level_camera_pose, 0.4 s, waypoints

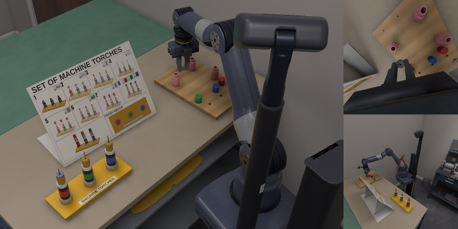R 45 1016 1390, 0 100 2, 92 -1 40, 21. Base. Camera 1147, 0 67 74, 100 0 0
R511754597500600502592499540021 B500500500

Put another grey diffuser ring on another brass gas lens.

R497743566500600501582500557000
